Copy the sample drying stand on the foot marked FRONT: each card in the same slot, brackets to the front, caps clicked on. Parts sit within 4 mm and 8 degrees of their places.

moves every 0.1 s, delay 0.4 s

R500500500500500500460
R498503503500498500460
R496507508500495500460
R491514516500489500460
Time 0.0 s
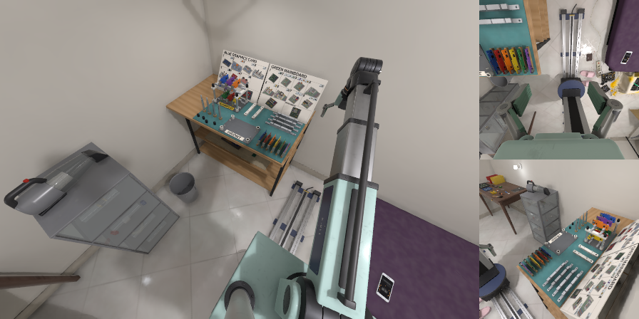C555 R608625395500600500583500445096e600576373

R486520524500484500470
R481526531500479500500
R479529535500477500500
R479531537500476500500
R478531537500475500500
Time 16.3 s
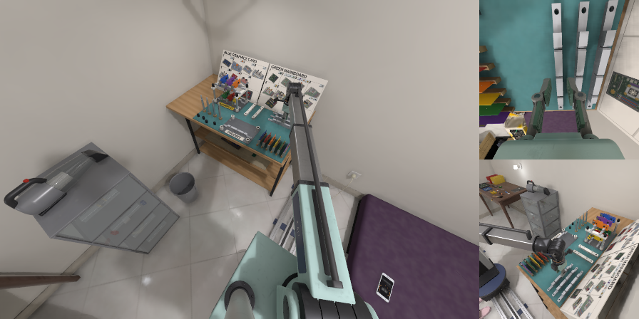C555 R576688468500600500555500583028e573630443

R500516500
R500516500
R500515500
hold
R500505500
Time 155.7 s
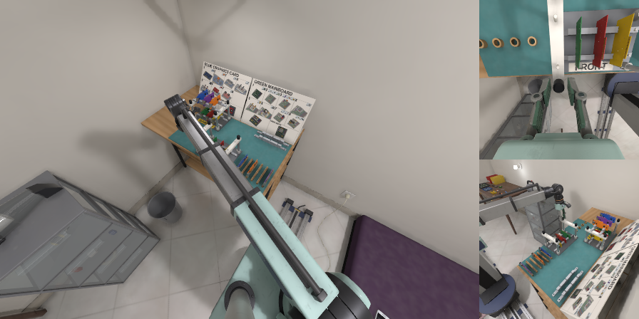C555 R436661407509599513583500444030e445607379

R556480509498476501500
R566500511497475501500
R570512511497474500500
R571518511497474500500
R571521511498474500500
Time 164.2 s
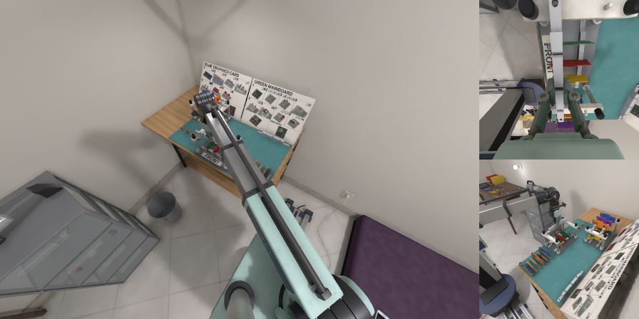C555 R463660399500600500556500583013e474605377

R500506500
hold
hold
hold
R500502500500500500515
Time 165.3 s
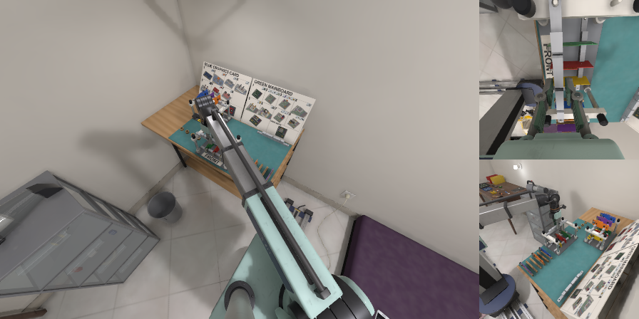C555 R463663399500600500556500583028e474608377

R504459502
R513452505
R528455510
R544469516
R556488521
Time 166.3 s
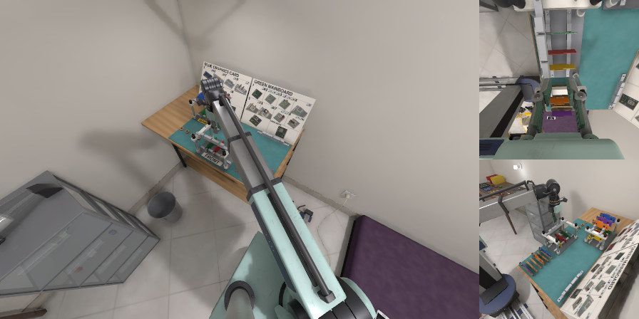C555 R480646405500600500556500583028e489593382

R562523523
R562524523
R562523523
R562523523
R562523523
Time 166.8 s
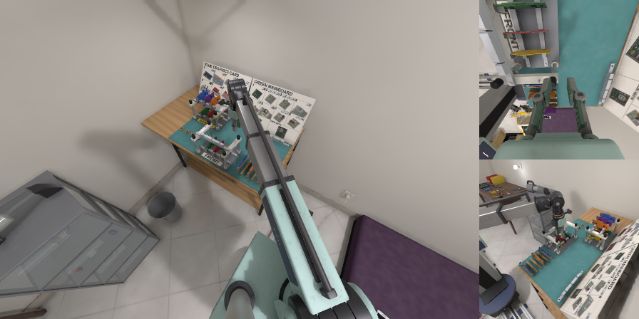C555 R505654414500600500556500583028e511600390

R562523523
R562524523
R561526522
R559530522
R554534520
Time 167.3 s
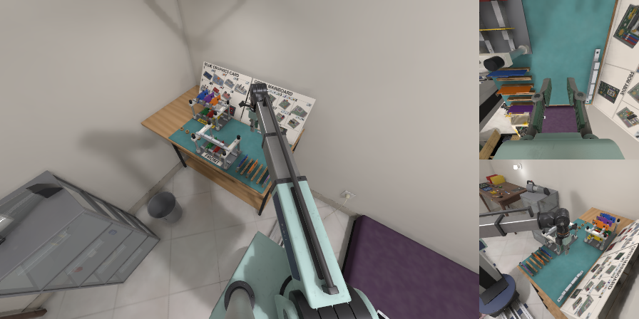C555 R528663422500600500556500583028e533609399

R543539516
R531539511
R517534506
R508525503
hold
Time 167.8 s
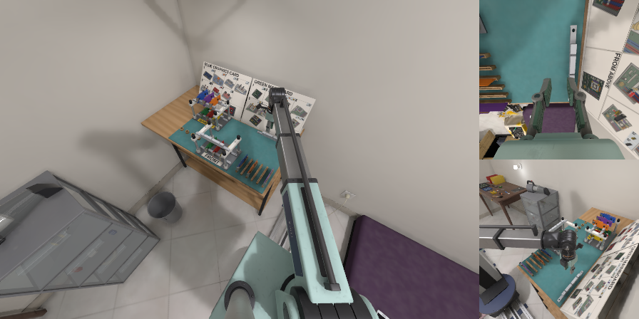C555 R554676432500600500556500583028e553619407

R501506500500501500500
hold
hold
hold
R500505500
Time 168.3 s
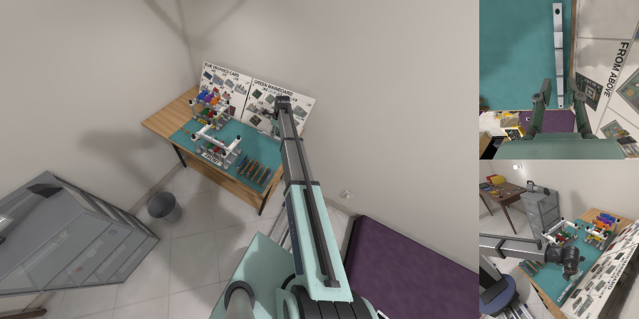C555 R558686433500600500556500583028e557628408

R500509500
R500514500
R500516500
R500516500
R500516500
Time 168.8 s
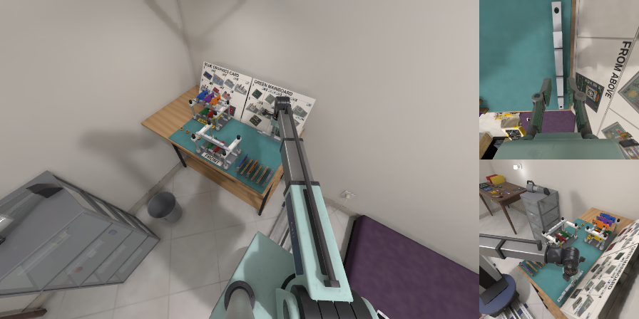C555 R558687433500600500556500583028e557629408

R500515500
R500514500
R500510500
hold
R500502500
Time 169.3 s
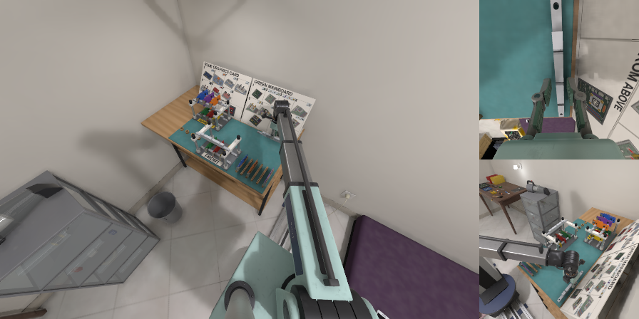C555 R558694433500600500556500583028e557635408

hold
hold
R500500500500500500472
hold
hold
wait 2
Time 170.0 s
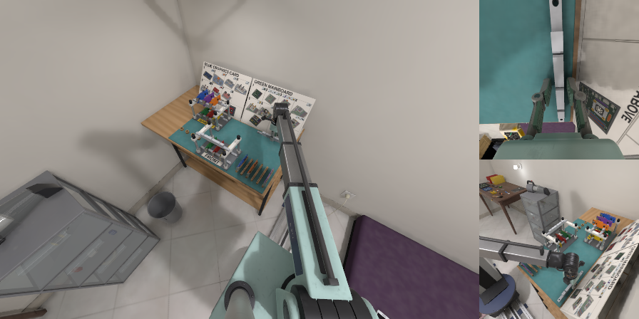C555 R558696433500600500556500583028e557637408

hold
R500495500
R500486500
R495472499
R486458496
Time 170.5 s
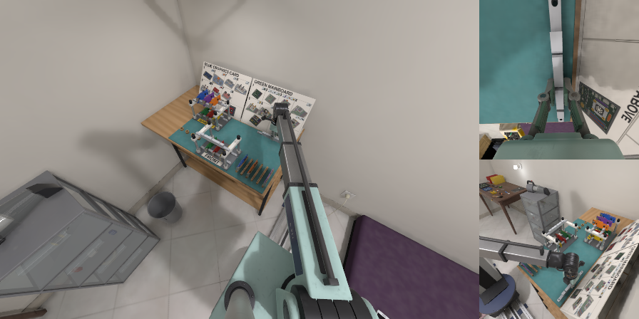C555 R558696433500600500556500583013e557637408

R473451493
R459451489
R449457487
R442464485
R438469484
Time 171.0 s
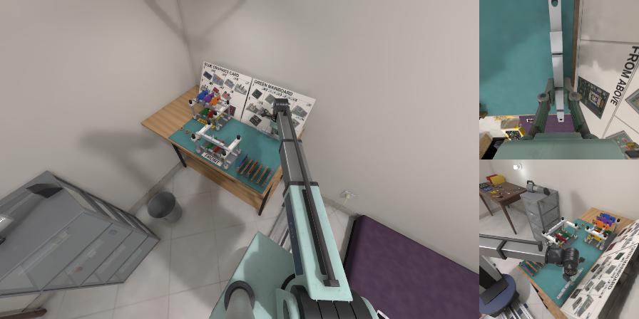C555 R555685432500600500557500582013e554627407

R435473484
R435474484
R435475484
R435475484
R435474483
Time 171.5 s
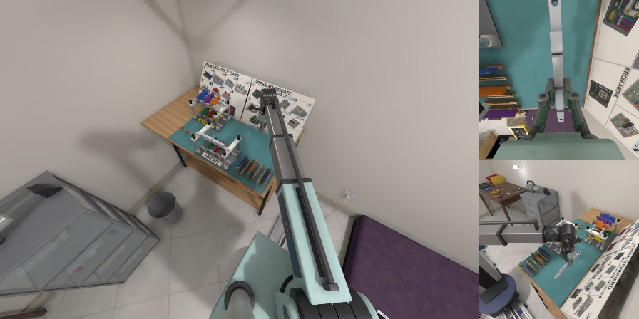C555 R529669426500600500556500583013e534614402

R434475483
R434475483
R434476483
R434477483
R438484485
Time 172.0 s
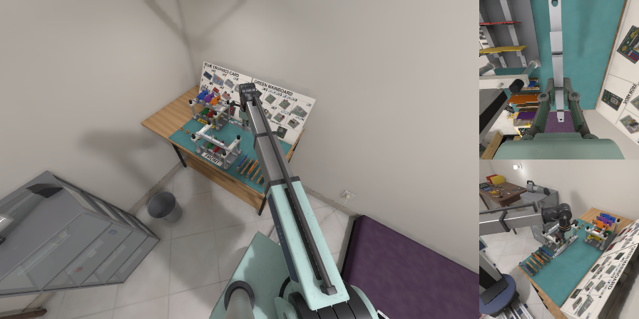C555 R503659420500600500556500583013e511605396

R444495486
R458507489
R475516493
R489517497
hold
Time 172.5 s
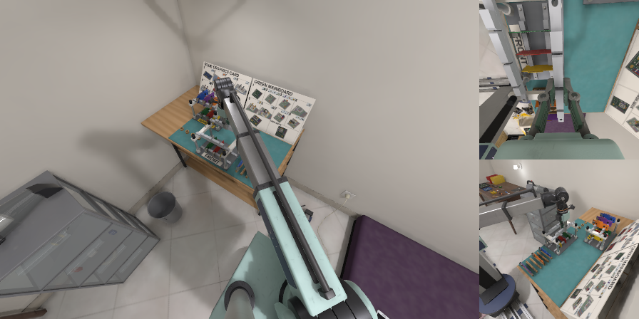C555 R480652414500600500556500583013e488598391

hold
hold
hold
hold
R501501501
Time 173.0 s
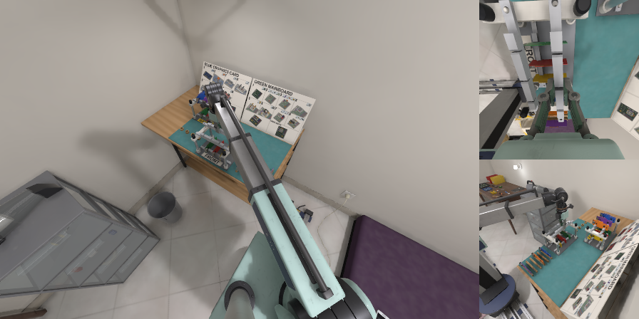C555 R473657412500600500556500583013e482602390

R501503501
R501505501
R500507501
R500507500
R500507500
R500507500
R500507500
R500508500
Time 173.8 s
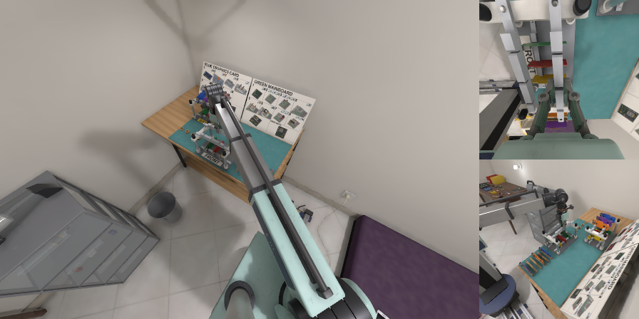C555 R473658413500600500556500583013e483604390

R500507500
R500507500
hold
hold
hold
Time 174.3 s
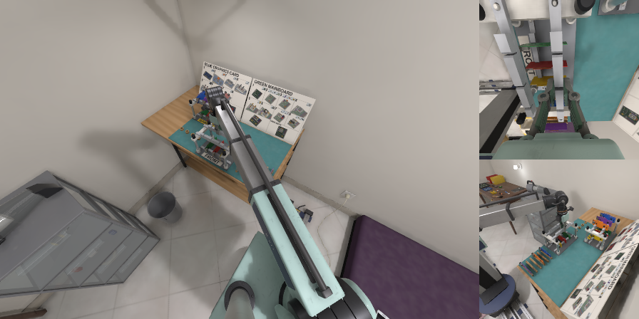C555 R473662413500600500556500583013e483607390

R500500500
hold
hold
hold
R500500500500500500515
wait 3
R500499500
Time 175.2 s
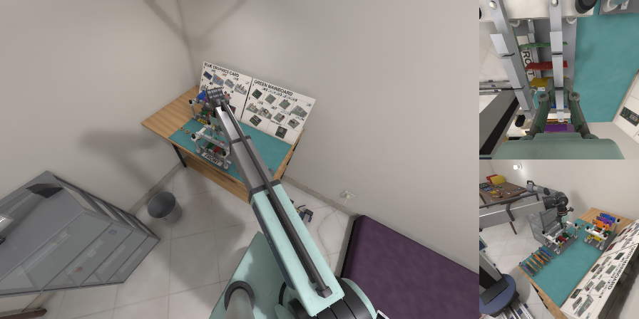C555 R473662413500600500556500583013e483607390

R500491500
R500481500
R500469500500506500500
R501460499500513500500
R502457498500520500500
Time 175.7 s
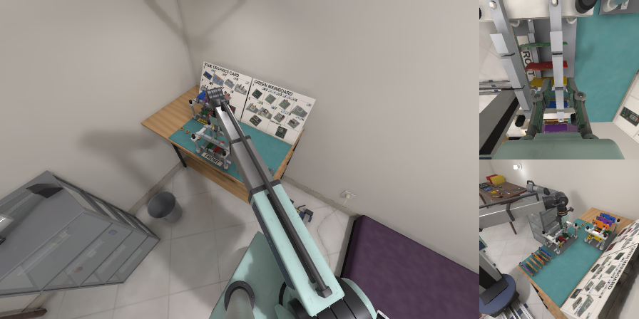C555 R473662413500600500556500583028e483607390

R505457495500524500500
R511462488500525500500
R518469482500526500500
R524483475500526500500
R527496472500526500500
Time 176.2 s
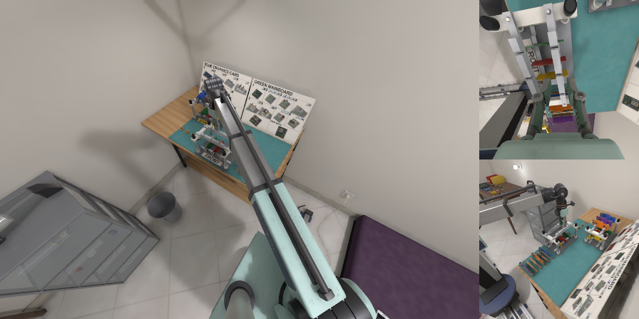C555 R474647412500600500570500571028e483594389

R528509471500526500500
R528516471500525500500
R528521472500526500500
R527523473500526500500
R526524473500526500500
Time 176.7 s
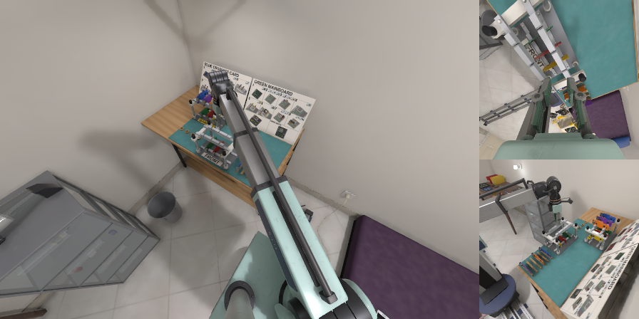C555 R483640403500600500591500541028e491588380

R525525474500525500500
R525527475500525500500
R524529476499526500500
R521532478500526500500
R519534480500526500500
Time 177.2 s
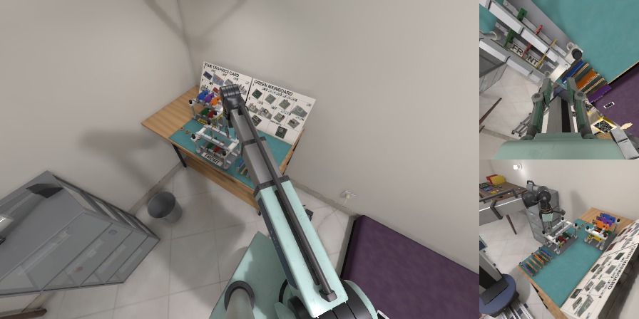C555 R494651391500600500600500503028e501596368

R516538483500526500500
R514539487500525500500
R510539491500524500500
R506536494500521500500
R503530497500516500500
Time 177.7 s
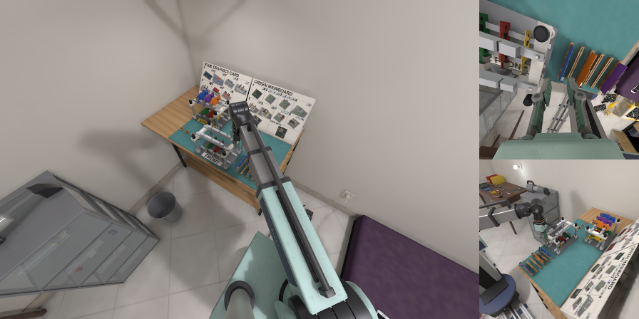C555 R502663383500600500596500470028e509608359

R501524498500510500500
R500515499500505500500
hold
hold
hold
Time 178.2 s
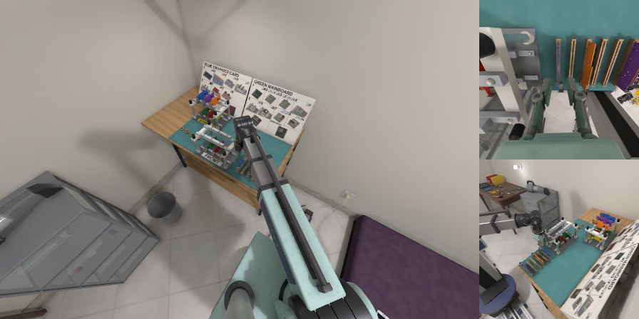C555 R505677380500600500583500445028e512620356

hold
R500505501500500500494
R500511501
R500516500
R500518500
R500519500
R499519500
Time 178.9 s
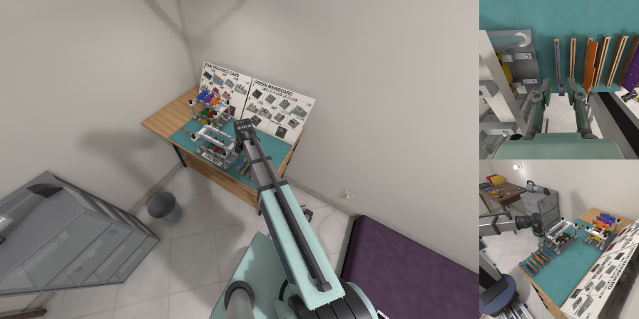C555 R505679380500600500583500444025e511622356

R499518500
R499516500
R500511500
hold
hold
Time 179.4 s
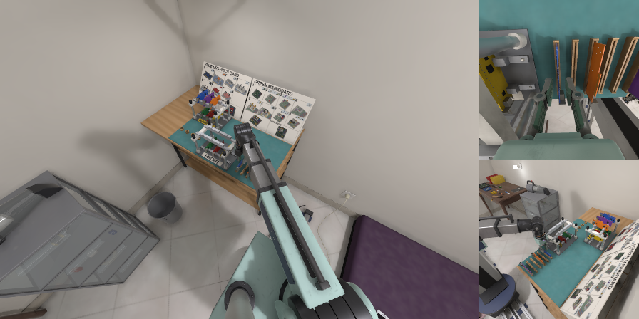C555 R504687380500600500583500444022e511629356

hold
R500500500500500500478
hold
hold
hold
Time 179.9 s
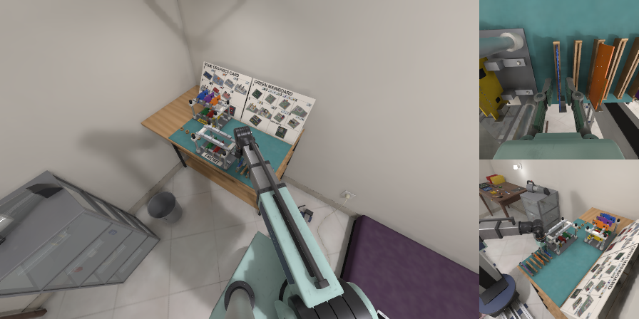C555 R504690380500600500583500444022e511631356

hold
hold
R501499499
R501492499
R501484499
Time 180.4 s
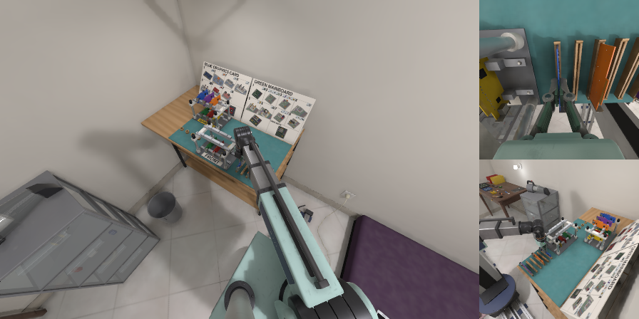C555 R504690380500600500583501444000e511631356

R501470499
R501459500
R500445500
R498435502
R492430505
R485430510
R473437517
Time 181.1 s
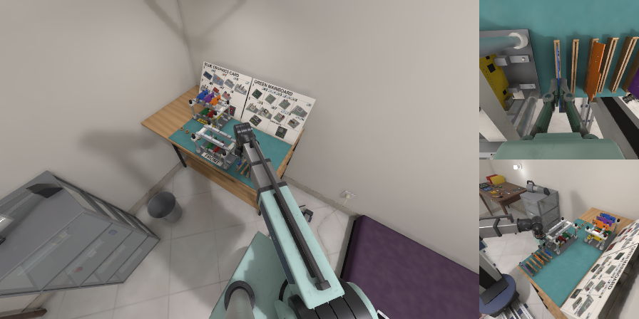C555 R504680380500600500583500444000e511621356

R462446525
R451459532
R443471537
R440480540
R438485540
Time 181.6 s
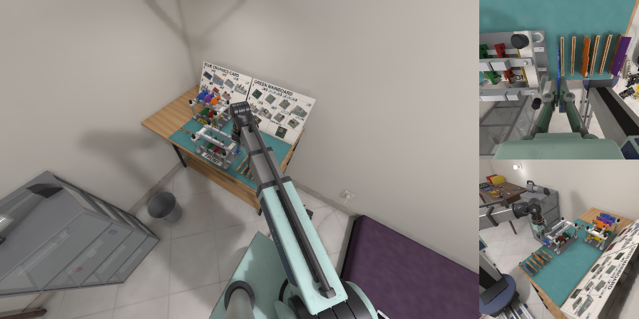C555 R498652385500600500583500444000e505598361

R438488541
R439492540
R444501537
R452511531
R468519520
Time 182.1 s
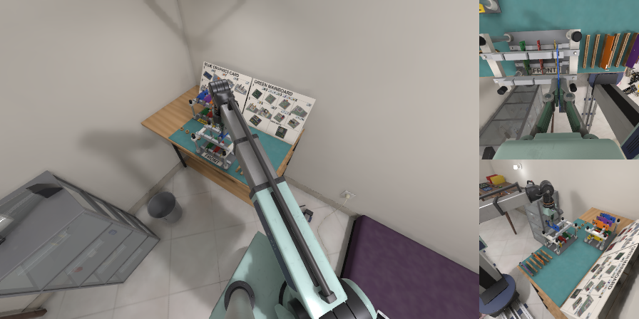C555 R477643399500600500583500444000e484590378

R484521511
R495516503
R499509500
hold
hold
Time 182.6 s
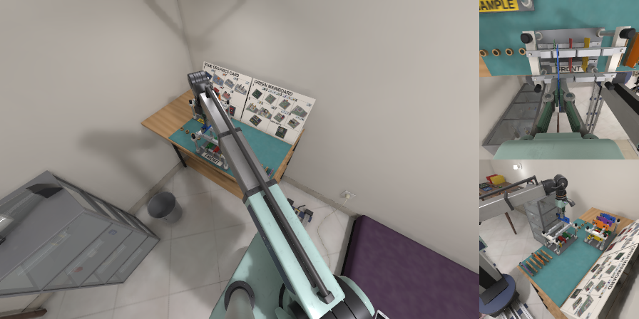C555 R457645412500600500583500444000e468593390

hold
hold
R499501501
R498502501
R498505501
R499506500
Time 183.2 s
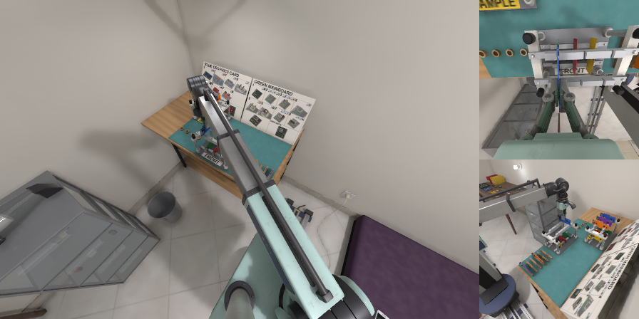C555 R456648412500600500583500444000e468595390

R500507500
R500507500
R500508500
R500508500
R500508499
R500507500
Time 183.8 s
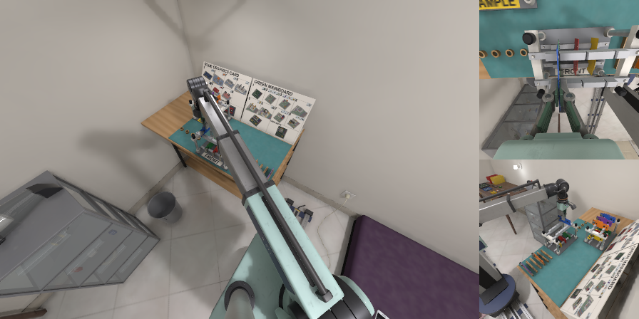C555 R456650413500600500583500444000e467597390

R500507500
R500505500
hold
hold
R500502500500501500516
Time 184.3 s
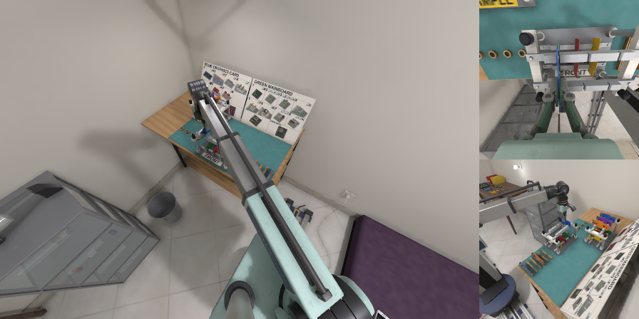C555 R456654413500600500583500444000e467600390

hold
hold
hold
hold
hold
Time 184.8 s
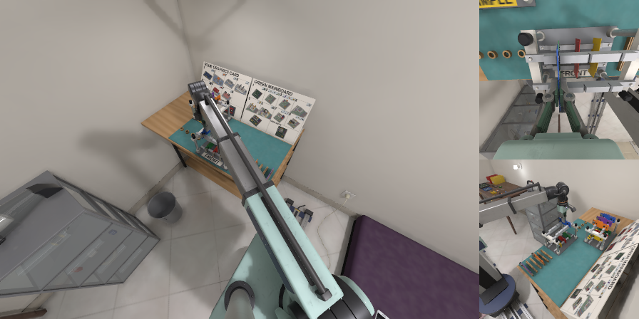C555 R456655413500600500582500443009e467600390

R500495500
R500487500
R501473500
R502457498
R510449493
R524452484
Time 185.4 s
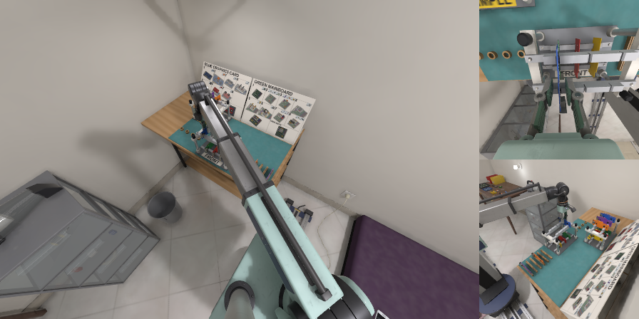C555 R456653413500600500582500443022e467599390

R539467475
R550488468
R554507464
R555519463
R555524463
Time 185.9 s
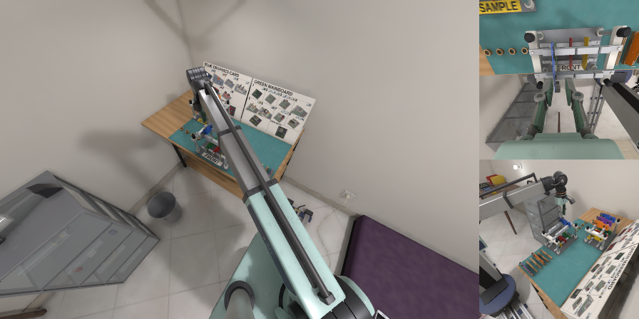C555 R462636409500600500582500443022e473584386

R555526464
R555527464
R555527464
R555527464
R555527464
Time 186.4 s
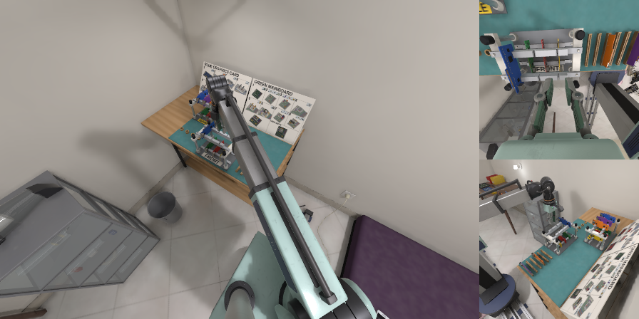C555 R484642394500600500582501443022e493590371

R555527464
R555527464
R555526463
R555526464
R555528464
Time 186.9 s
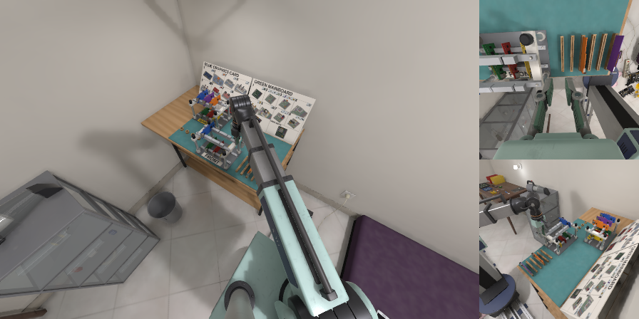C555 R506653379500600500582501443022e513600355

R554530465
R550532467
R543534471500499499500
R532533478
R519530487
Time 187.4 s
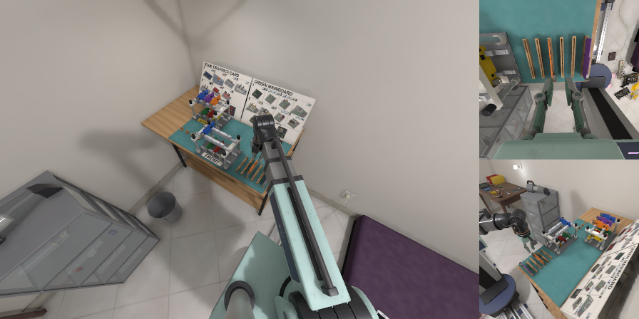C555 R530666363499600500582501443022e532610340

R509522494
R503513498
hold
hold
hold
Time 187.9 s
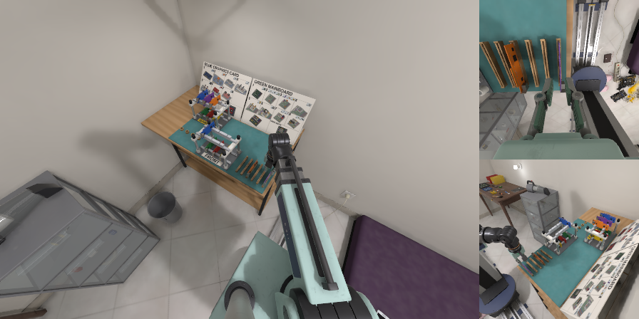C555 R541678356500600500583500444022e542620331

R500505500
R500511500
R500516500
R499518500
R499518500
R499518501
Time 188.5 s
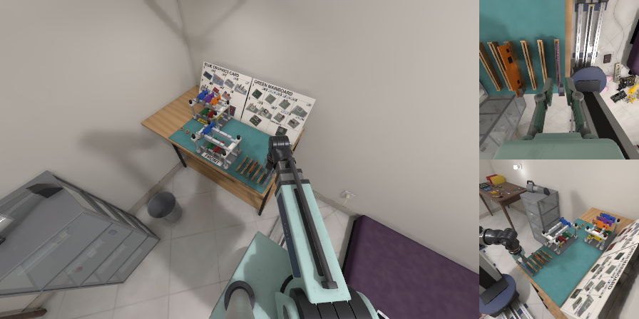C555 R541679356500600500583500444022e542622331

R500518500
R500516500
R500511500
hold
hold
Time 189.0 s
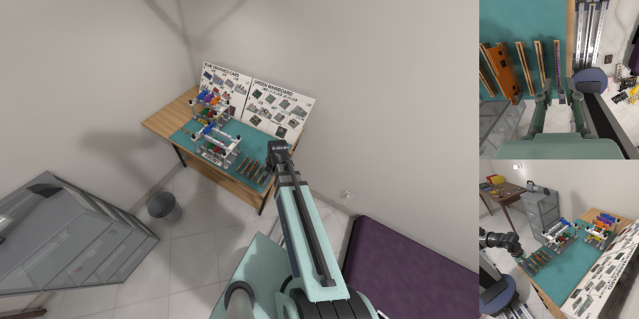C555 R540686356500600500583500444022e542628331

hold
R500500500500500500478
hold
hold
hold
hold
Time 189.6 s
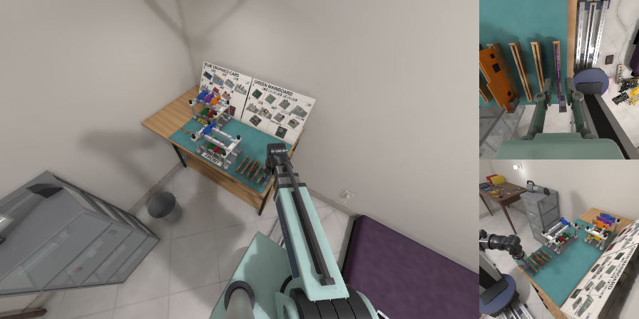C555 R540690356500600500583500444022e542630331

hold
R501499499
R501493499
R501485500
R500473500
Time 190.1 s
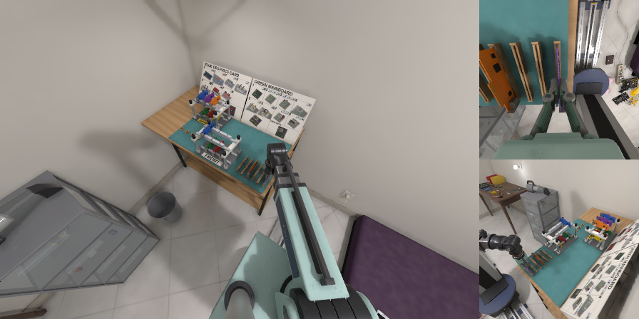C555 R540690356500600500583500444000e542630331

R498463501
R490453506
R481447512
R469448520
R460453527
R451462532
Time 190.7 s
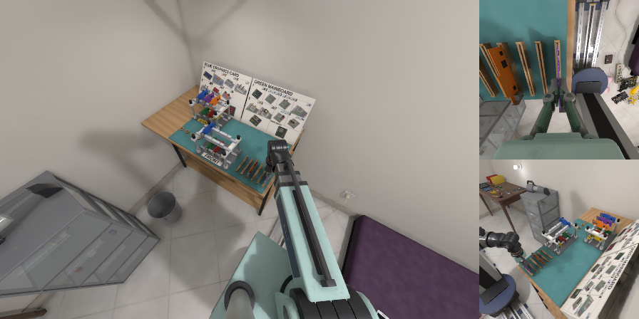C555 R540679356500600500583500444000e541622331

R447469535
R444474537
R444477537
R444478537
R444478537
